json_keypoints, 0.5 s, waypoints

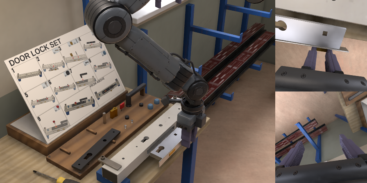R 547 -24 1226, 0 0 -100, 0 100 0, 94. L 71 245 940, 1 0 -100, 34 -94 0, 25. Base. Camera -653 919 1719, 71 -47 -52, -55 -83 0
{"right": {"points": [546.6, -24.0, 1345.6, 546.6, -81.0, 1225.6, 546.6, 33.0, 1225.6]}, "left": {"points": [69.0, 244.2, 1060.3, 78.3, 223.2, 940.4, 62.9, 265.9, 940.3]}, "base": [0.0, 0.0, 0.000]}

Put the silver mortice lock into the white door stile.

{"right": {"points": [546.6, -23.9, 1345.5, 546.6, -80.9, 1225.5, 546.6, 33.1, 1225.5]}, "left": {"points": [79.8, 247.2, 1062.1, 84.0, 238.8, 942.0, 77.0, 257.5, 942.2]}, "base": [-0.1, 0.2, 0.000]}
